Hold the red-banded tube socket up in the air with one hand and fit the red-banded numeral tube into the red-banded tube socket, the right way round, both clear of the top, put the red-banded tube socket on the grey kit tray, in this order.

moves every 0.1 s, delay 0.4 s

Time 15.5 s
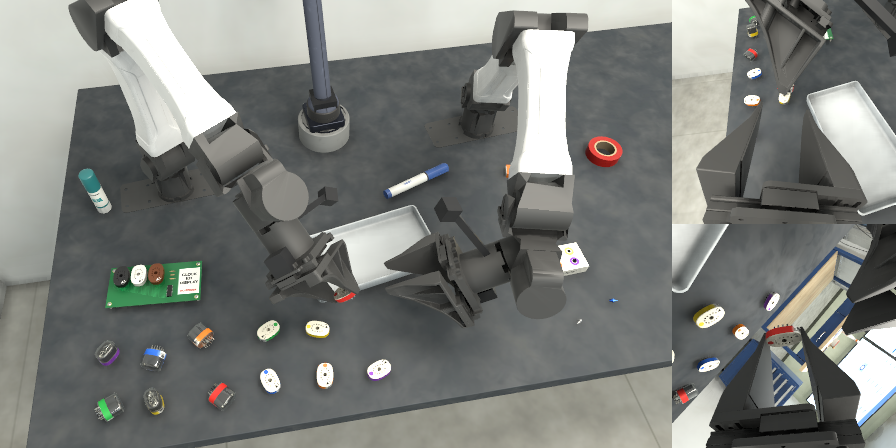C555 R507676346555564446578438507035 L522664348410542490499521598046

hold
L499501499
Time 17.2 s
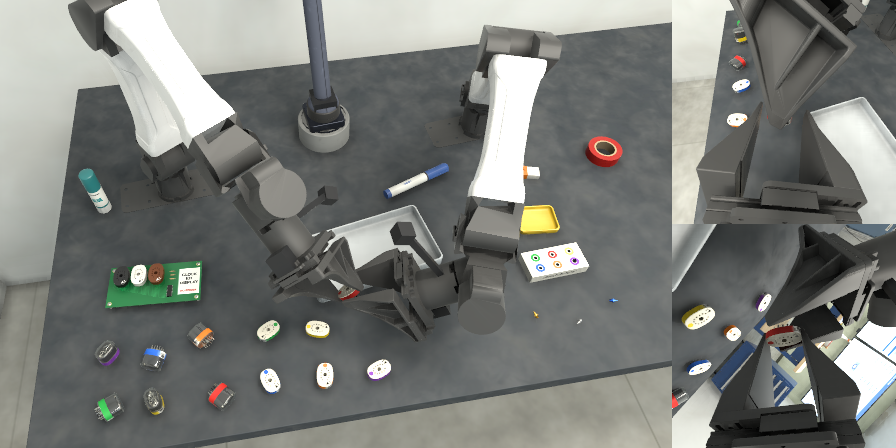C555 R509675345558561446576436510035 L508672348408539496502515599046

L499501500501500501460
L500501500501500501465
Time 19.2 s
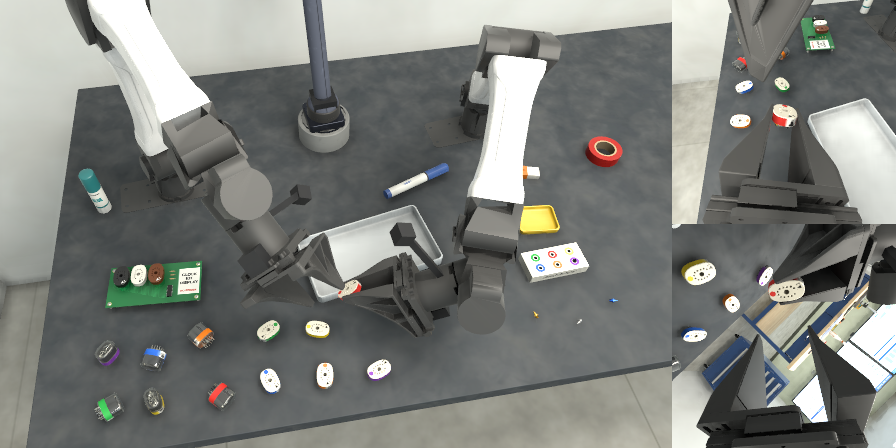C555 R499668340558563449579442517051 L508672348408539495502517599023

R468520492500473520500 L487496536478521506500
R466521491500474521500 L487497535478521506500
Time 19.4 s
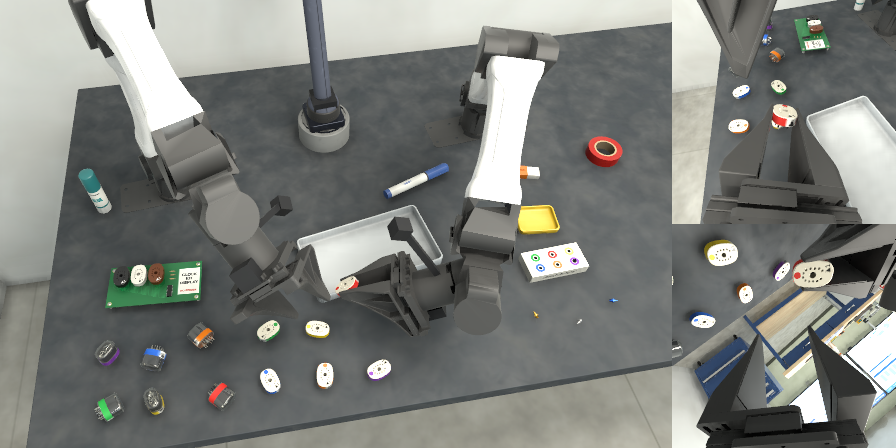C555 R494671337556569454583449525051 L506672350407537498507522597023

R465521489500474521500 L487497536478521506500
R464521488500475521500 L488499537478520505500
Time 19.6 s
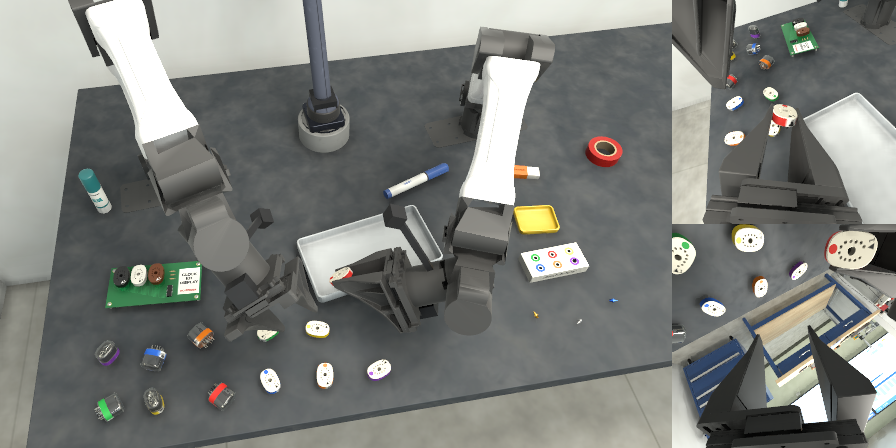C555 R490673334554574459584457534051 L504671354407536503515532594023

R463520487500475521500 L488500537478520504500
R463521487500475522500 L489501536478520503500
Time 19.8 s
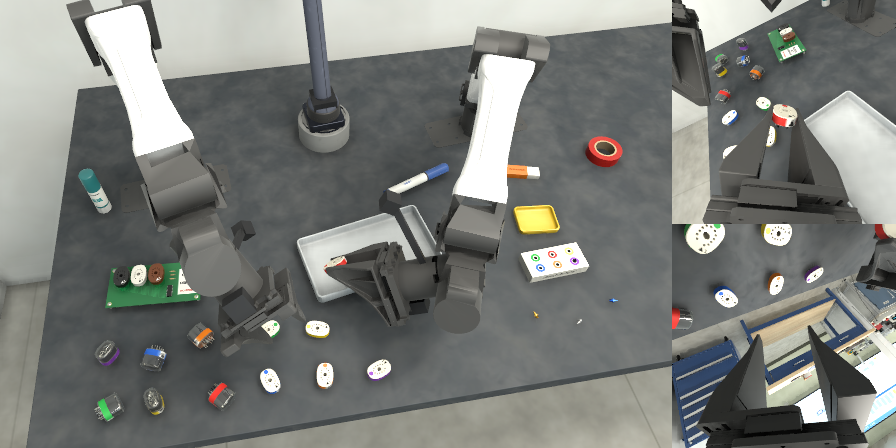C555 R486675331552578464583465544051 L502671358407535508523542588023

R464522487500475522500 L489500534477520503500
R466523488500475521500 L490501533478519503500
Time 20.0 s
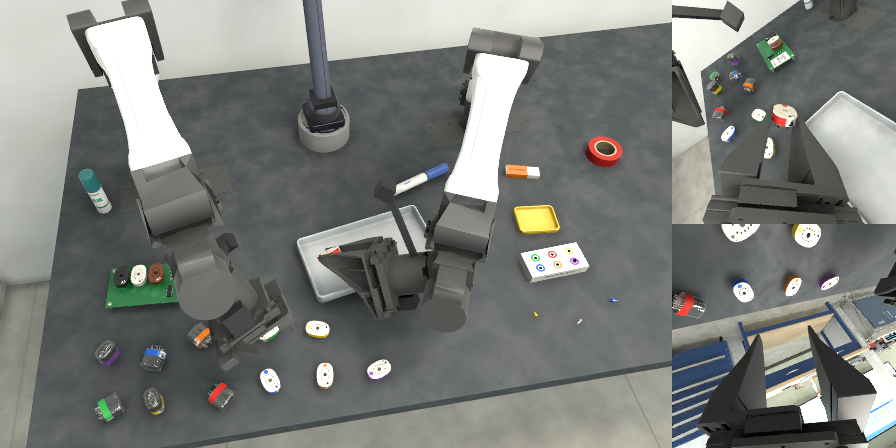C555 R482678328548582469581473552051 L499670363407534514531551580023

R470524490500477519500 L492501531480518502500
R475522492500480517500 L494500527482515502500
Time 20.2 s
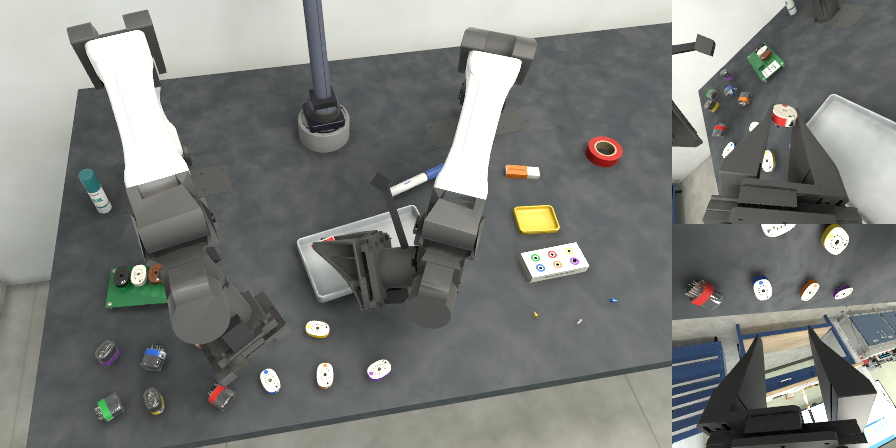C555 R478680325544586473577480561051 L497670368408534519537560571023

R480519494500484514500 L496499521485513502500
R485513496499488510500 L499500515489509501500
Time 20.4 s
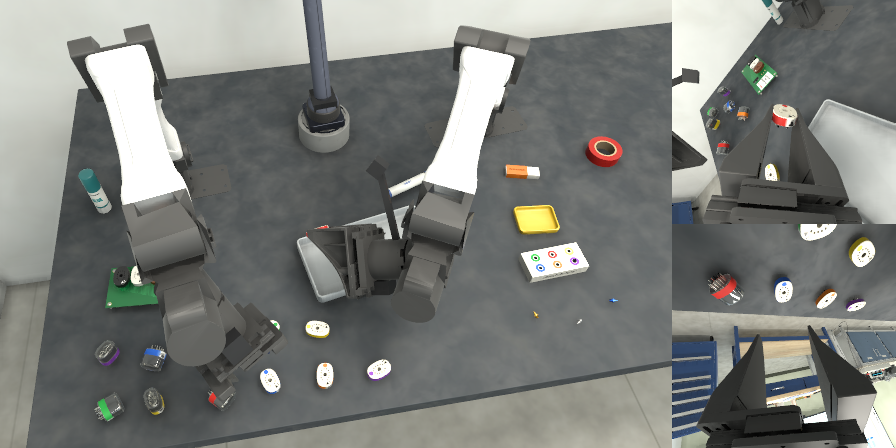C555 R473683322538589476572487568051 L495669372409535524542568561023

L500500509
R493504499
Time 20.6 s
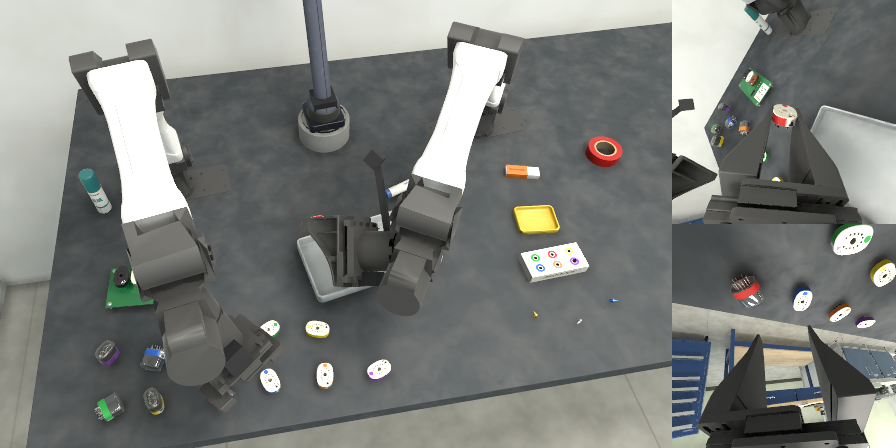C555 R470687319533592480565493576051 L493669377411536528546574550023

hold
R496502500500498502500
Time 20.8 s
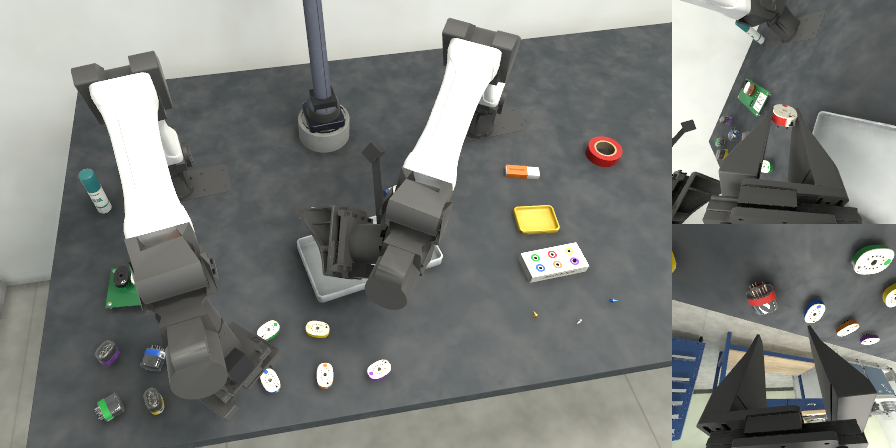C555 R467690318528594482559498581051 L491669380413537531548578541023

hold
hold
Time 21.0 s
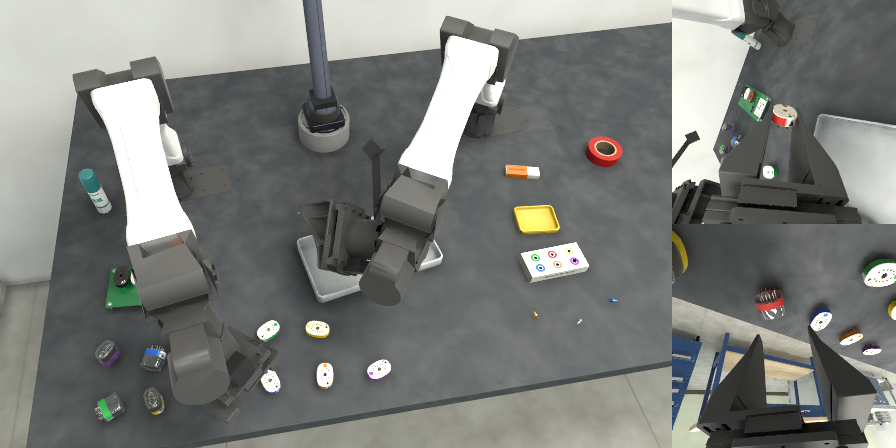C555 R465691318525595483556500583051 L491669382413538533549580536023

R495510497500500501500
R492518496499501501500
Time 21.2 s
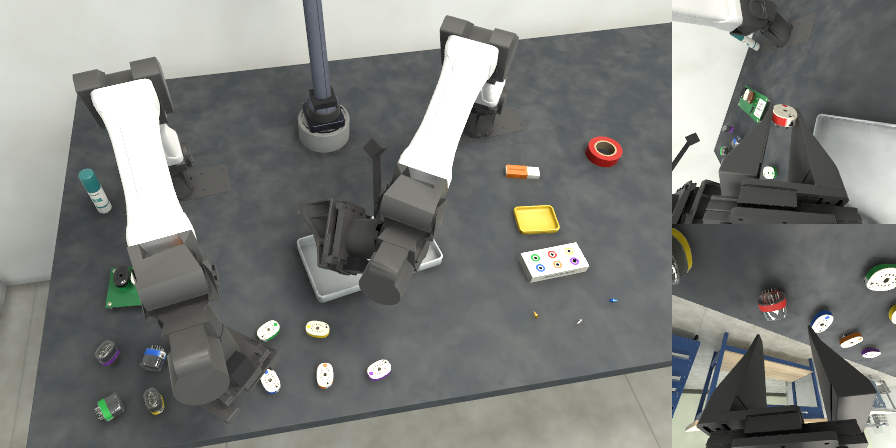C555 R465691318525595483554501584051 L491669382414538533549580535023

R492525496499503501500
R495526495498504500500
R500522493
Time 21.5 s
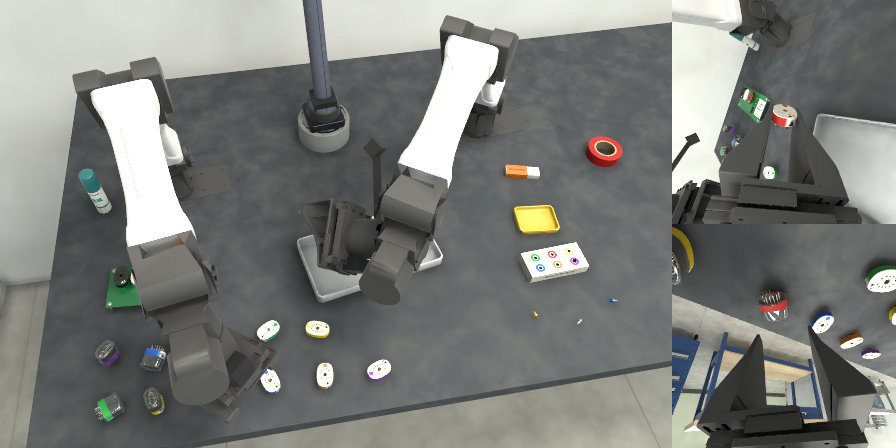C555 R465691318525595483554501584051 L491669382414538533549580535023

R502517493
R503512493
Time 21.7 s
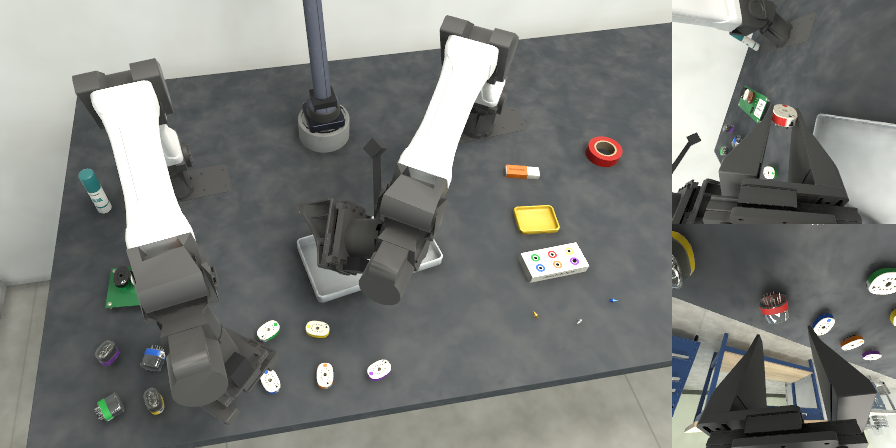C555 R464693318524596484555501584051 L491669382414538533549580535023

R502507494497502500500
hold
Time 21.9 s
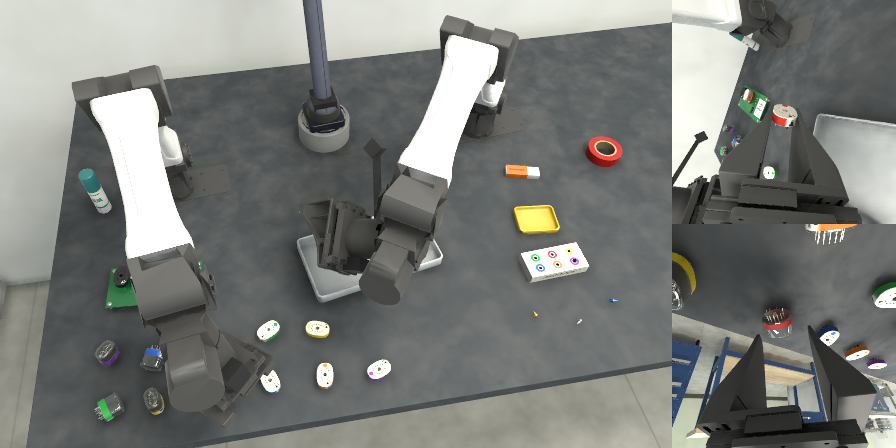C555 R463697319523596484555500583051 L491669382414538533549580535023

hold
hold
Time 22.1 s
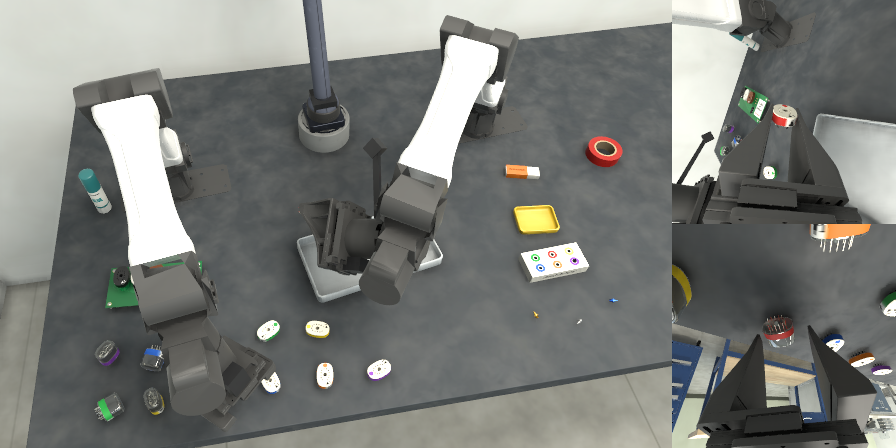C555 R463700318524596483556500583051 L491669382414538533549580535023

R500501498
hold
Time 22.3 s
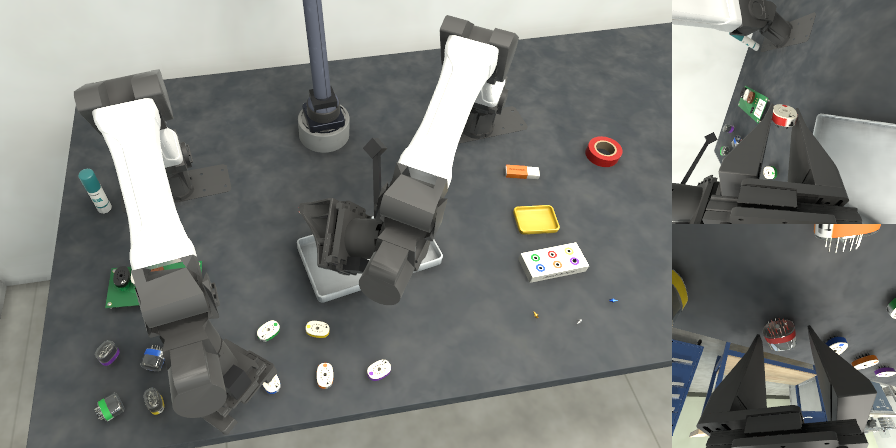C555 R463701318524595482556501583051 L491669382414538533549580535023

R501501497499502500500
R502500495
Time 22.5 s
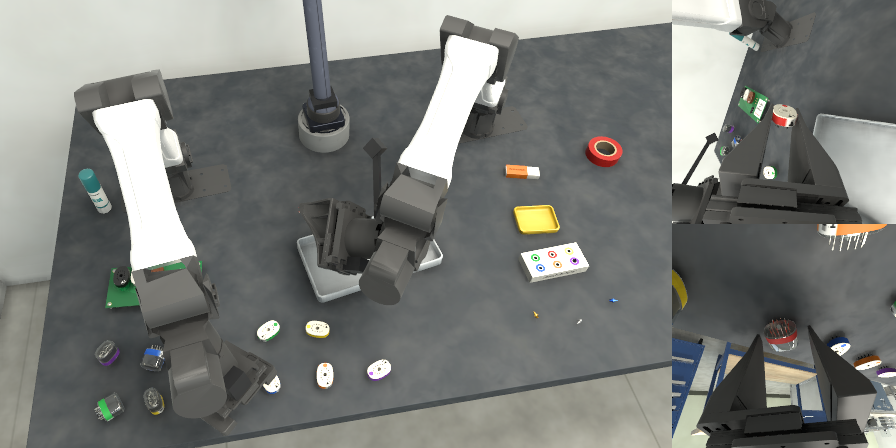C555 R463701317524595482557502582051 L491669382414538533549580535023

R503501494
R503501494499502499500
R502502496
hold
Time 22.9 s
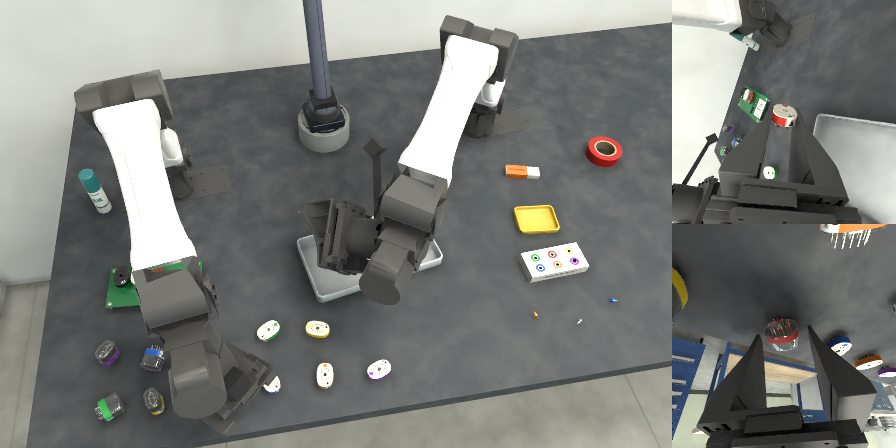C555 R463701317524595481557502582051 L491669382414538533549580535023

hold
R501501498500501500460
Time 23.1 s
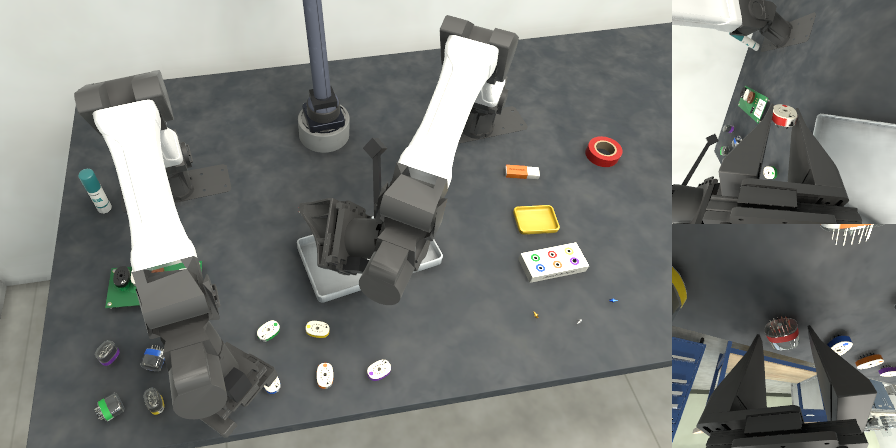C555 R464701316524595481557502582051 L491669382414538533549580535023

R501501498500501500460
R501501498500501500460
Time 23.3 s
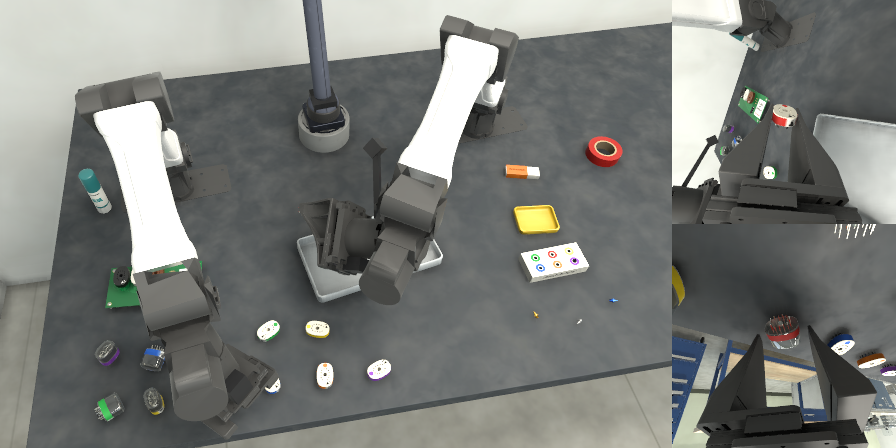C555 R464701316524595480557502582051 L491669382414538533549580535023

hold
R500492500500500500500 L501499502498501499500
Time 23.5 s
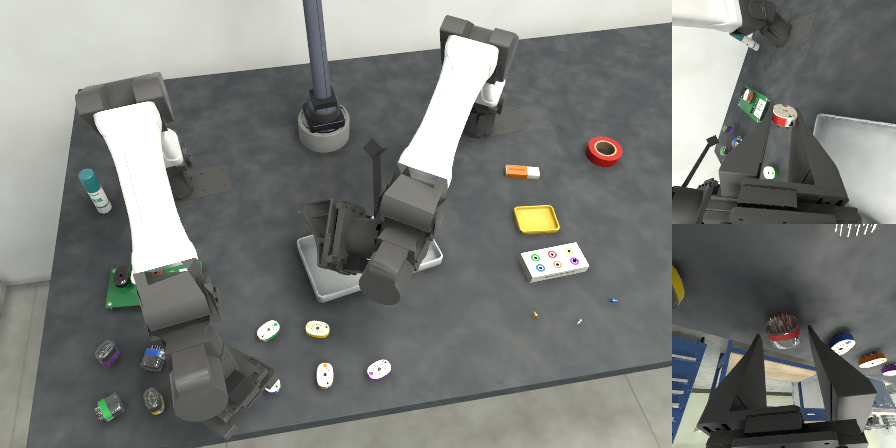C555 R464702316524595480558502582050 L491669382414538533549580535023

R500477502500498499500 L500499503497502499500
R501462507499493499500 L500499505
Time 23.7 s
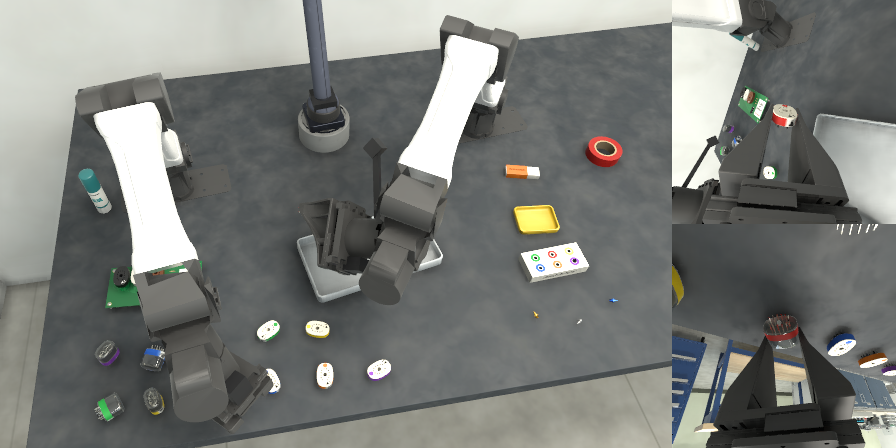C555 R464702316524595480558502582030 L491669382414538533549580535023

R503451515498486498500 L499499506496503500500
R506452526497479497500 L499499507495504500500
R508458537495474496500 L499500507495504500500
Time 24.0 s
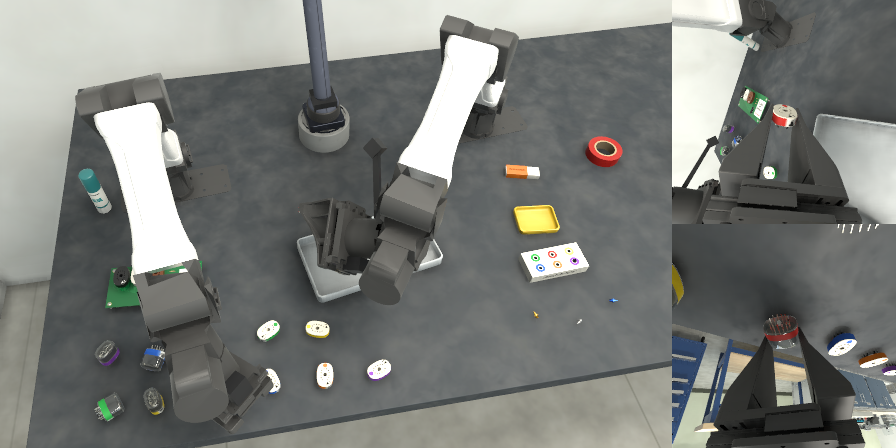C555 R464701315524595480558502582030 L491669382414538533549580535023

R509467546494471496500 L499499508494505500500
R509476551493470496500 L498499508494505500500
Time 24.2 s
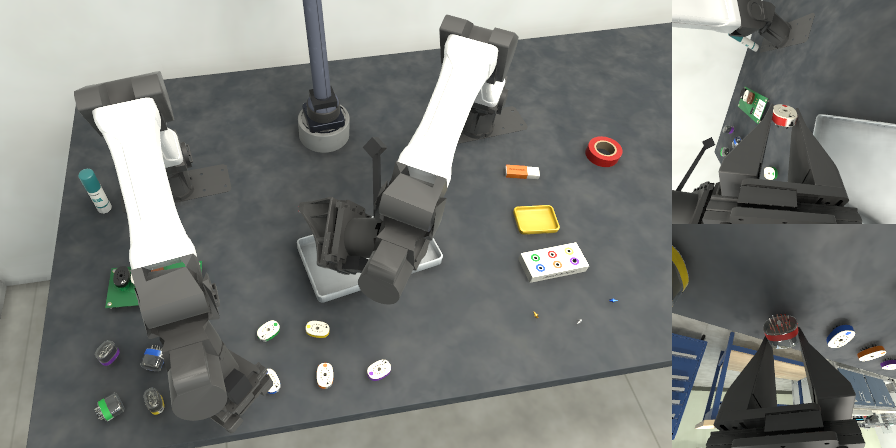C555 R464697315525594479557503582030 L491669383414539534549580533023

R510482554493470496500 L498499509493506500500
R511486556492470496500 L498499509493506500500
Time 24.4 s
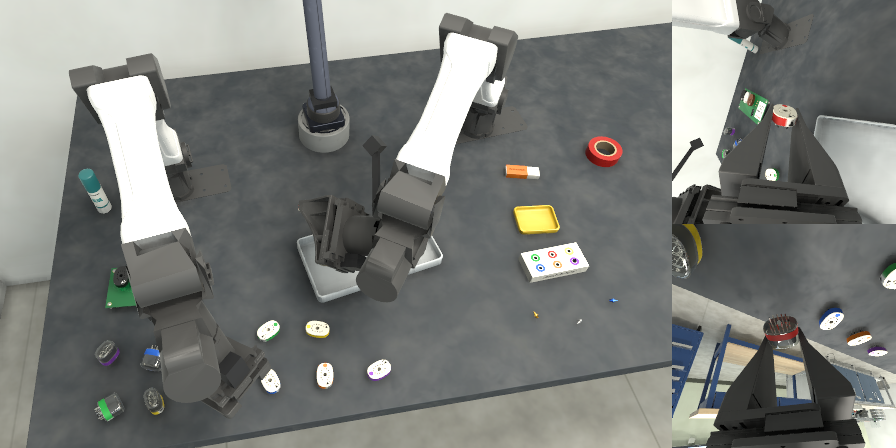C555 R465689316528593477552506585030 L491669383414539534550581532023

R511487557492469496500 L498499510493506500500
R511488557492469496500 L498499510493506500500
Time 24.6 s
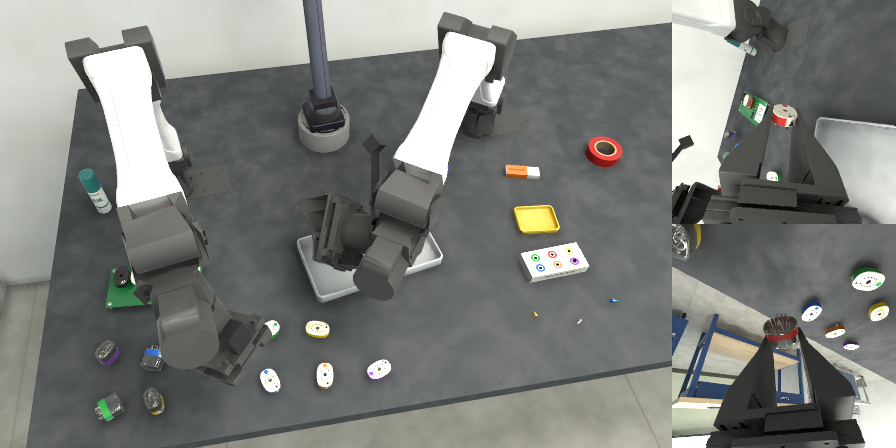C555 R466683323532592478541507591030 L490669384415539535550582529023

R510487556492469496500 L498499510493506501500
R509487558492470496500 L498499510493506501500
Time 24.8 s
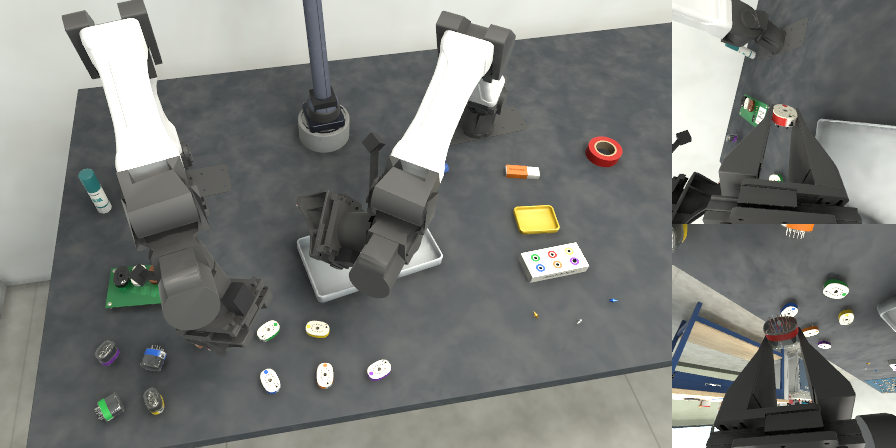C555 R467680331536591480529510595030 L490669385416540536550582526023

R509487559492470496500 L498499509493505501500
R509487560493470496500 L498499509493505500500
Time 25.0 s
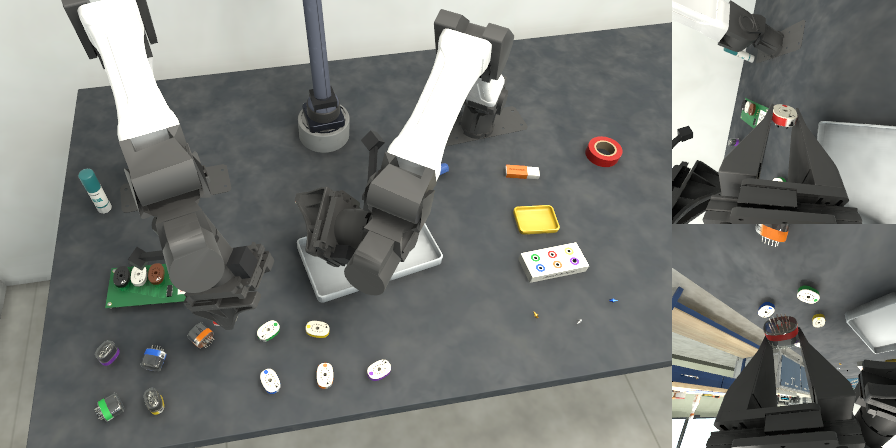C555 R468678340540590482516513598030 L489669387417541537551583522023

R509488559493470496500 L498499509493505500500
R508487559493471497500 L498501509493506500500
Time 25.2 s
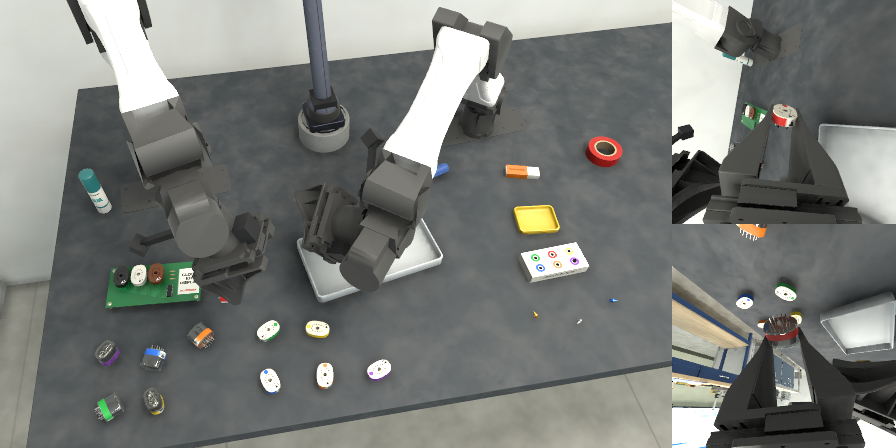C555 R469676348545588484502517598030 L489669388418542539551584519023

R506487559493471498500 L499501508494505500500
R504487560492472499500 L499501508494505500500
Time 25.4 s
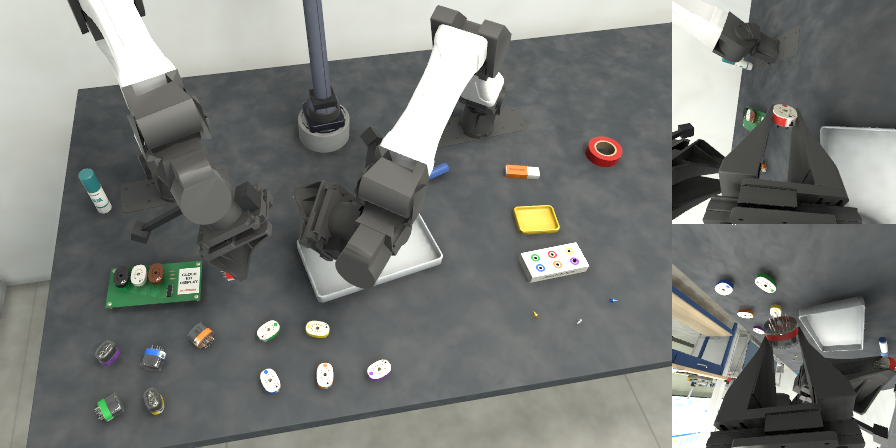C555 R470674357549586486489522597030 L488669389418542540551585515023

R502488561492473499500 L499500507494505500500
R501489561492474499500 L499500507494505500500
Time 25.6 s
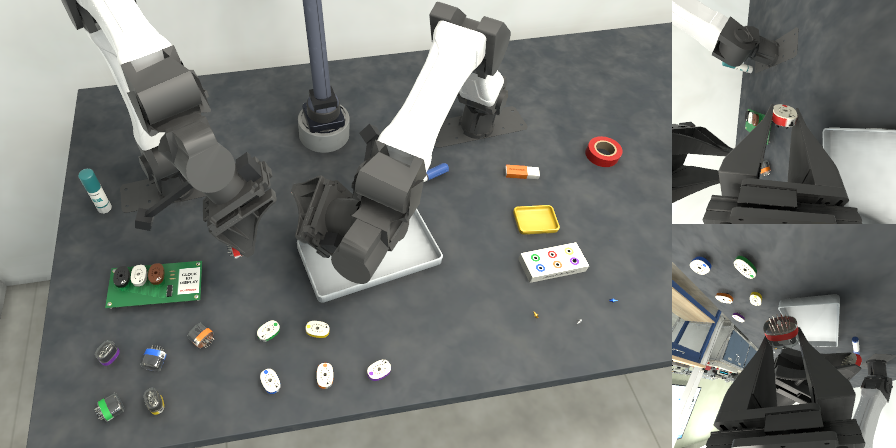C555 R471671365552584489476527593030 L488668391419543540551585512023

R501490558492476499500 L499500507494504500500
R504489555491477499500 L499500506495504500500
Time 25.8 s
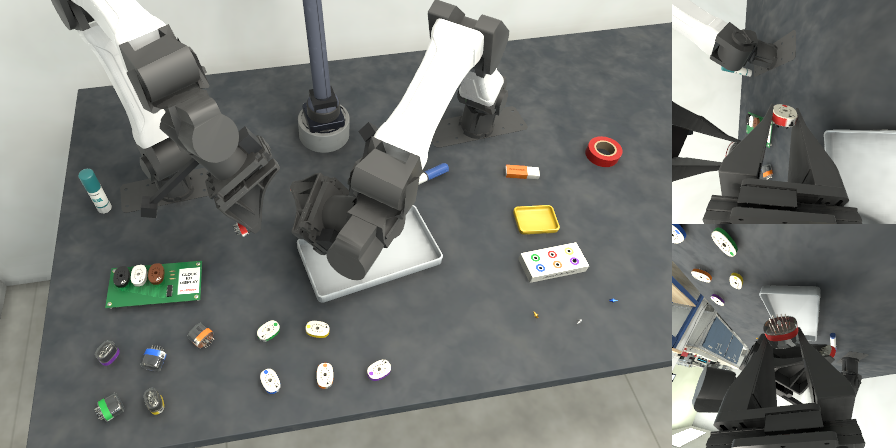C555 R473669373556583493464532588030 L487668392420544541551586508023

R508491552491479499500 L499500505495504500500
R513494548491481499500 L499500504
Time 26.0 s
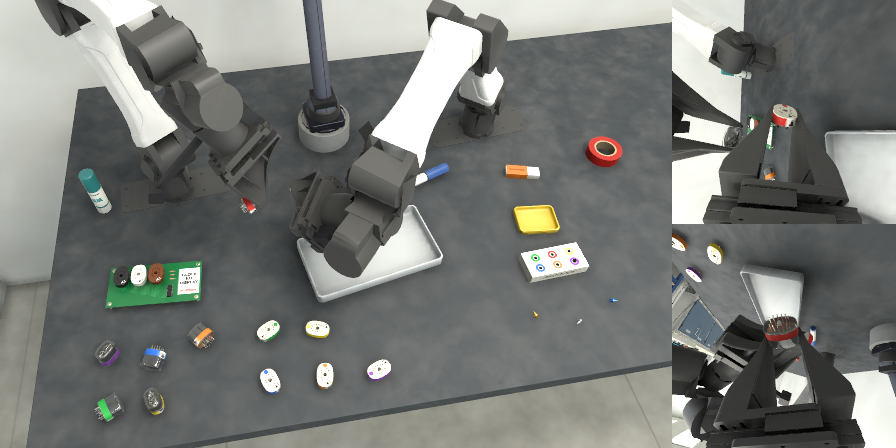C555 R474666383559581498452537579030 L487669393421544542551586505023

R519501536491482498500 L500500504496503500500
R527509520492483497500 L500501504
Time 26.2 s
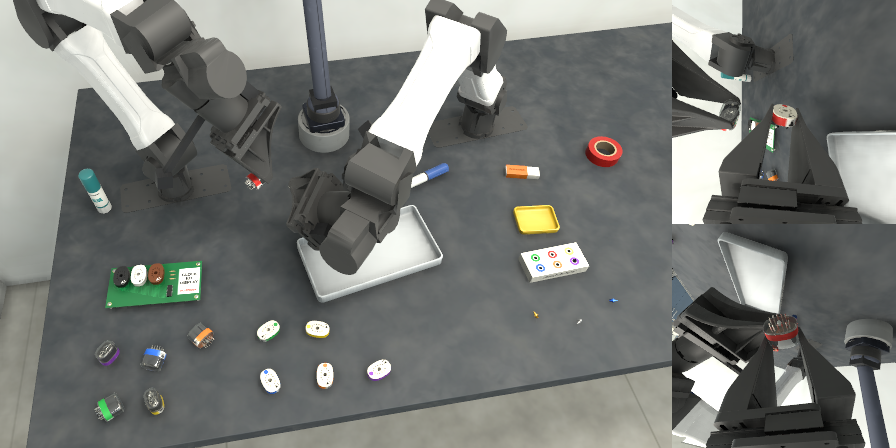C555 R475664392561579503441542569030 L486668394421545543551586502023

R533515503492483495500 L500500504497503500500
R537518491492481493500 L500500503497502500500
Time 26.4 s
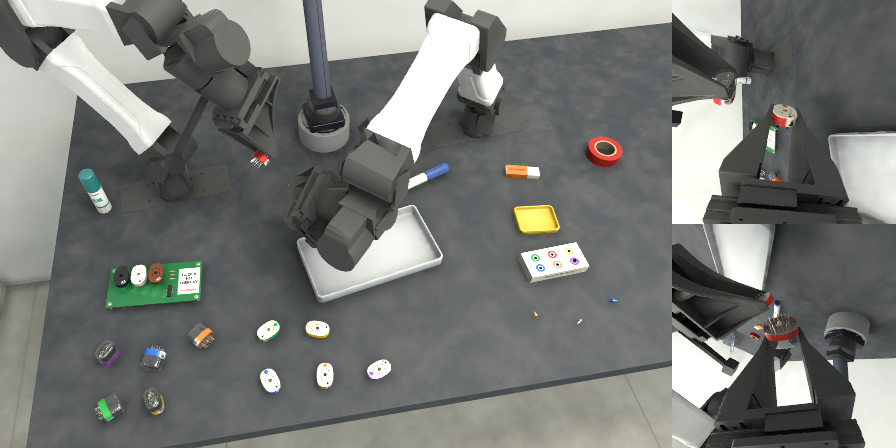C555 R477662402561578510432546557030 L486668395422546543550586500023

R536517487493480492500 L500499503497502500500
R533514488494481492500
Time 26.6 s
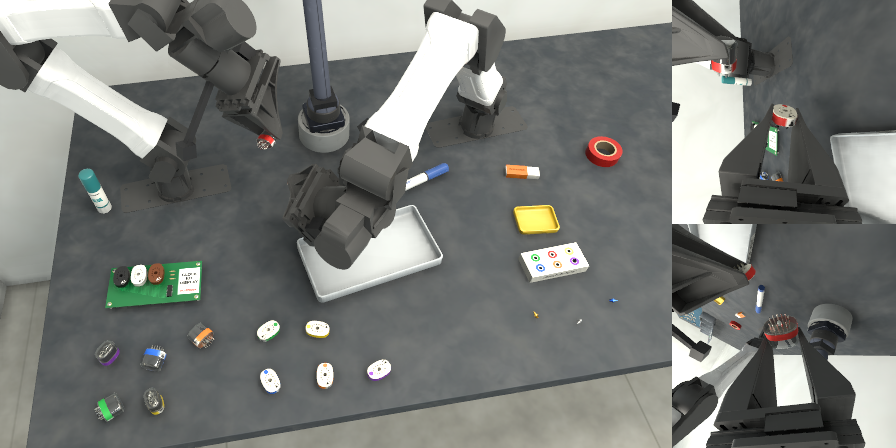C555 R478662410559579515425547546030 L486668395422546543550586498023

R528507493 L500500502
R521502498497488493500
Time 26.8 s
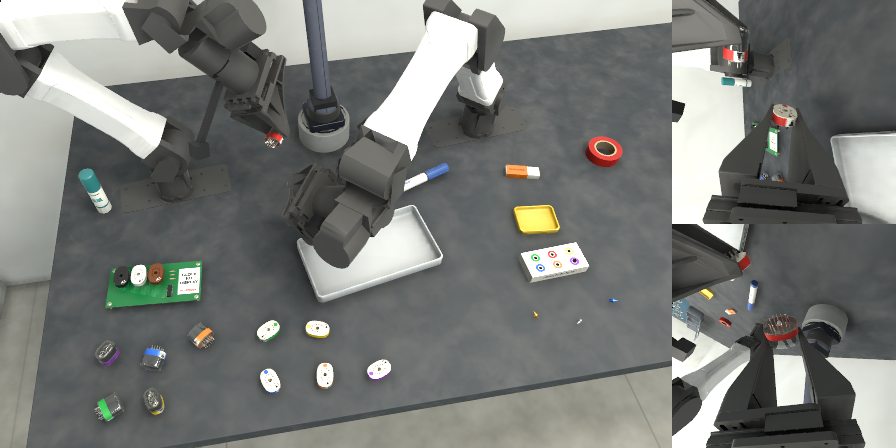C555 R481665412557580516422548540030 L486668395423546544550587497023

L501500501498501499500
hold
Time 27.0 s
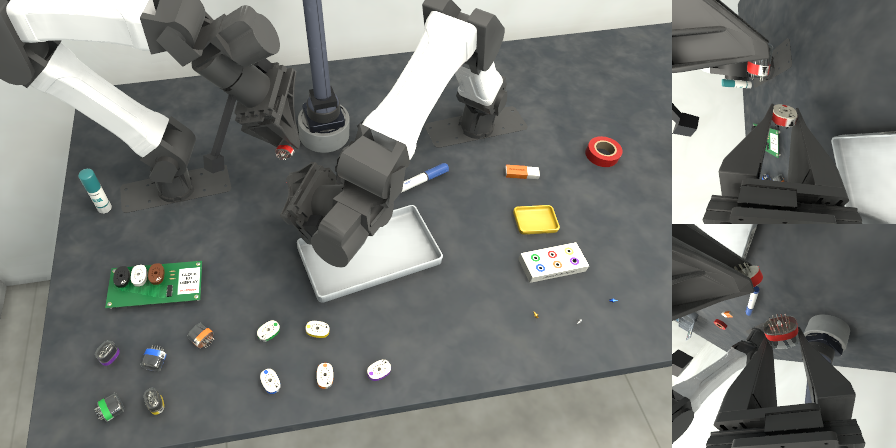C555 R485669409557581517420549534030 L485668396423546544550587496023

hold
hold
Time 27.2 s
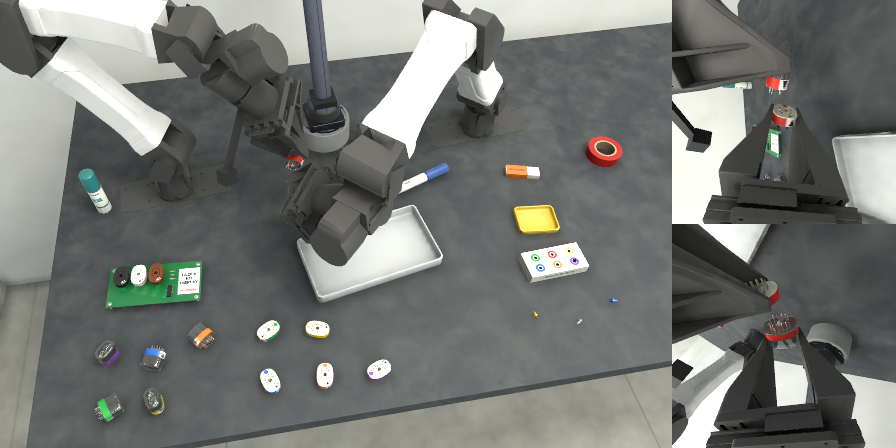C555 R488671407557580519419551528030 L485668396423546544550587495023

hold
R502499499498497496500
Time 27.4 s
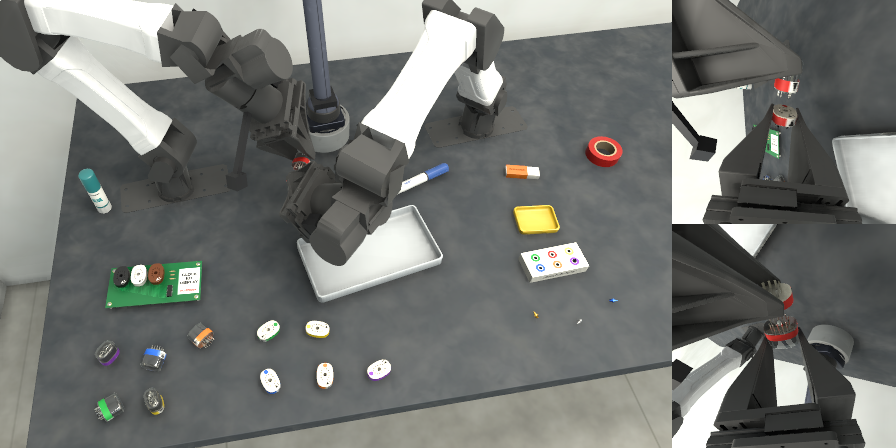C555 R490672407558579521419553524030 L485668396423547544550587495023

R501500498495495495500
R501501496494495494500
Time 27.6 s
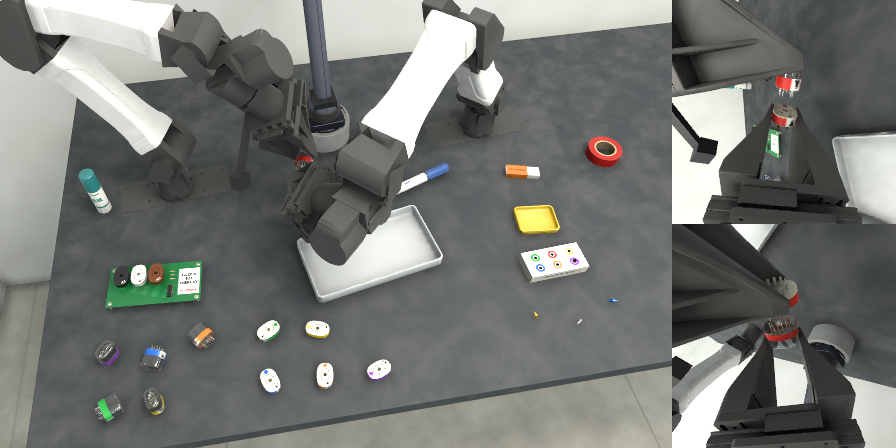C555 R491671407559578521419554522030 L485668396424547544550586495023

R502501495
R503500493496497496500
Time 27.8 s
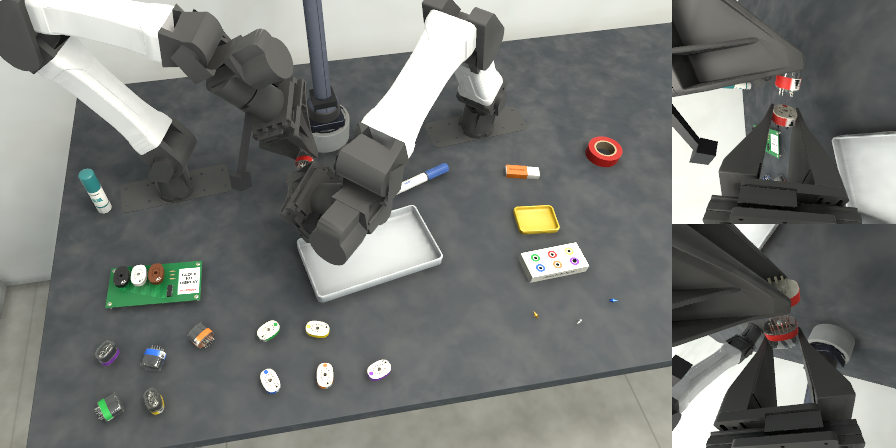C555 R491671407559578521419555522030 L485668396424547544550586495023

R504498494497499497500
hold
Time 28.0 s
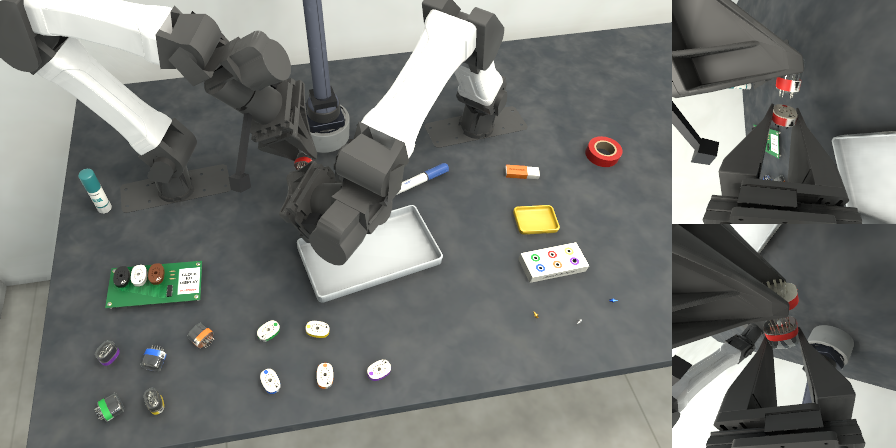C555 R491672407560577521420556521030 L485668396424547544550586495023

R504497499
hold
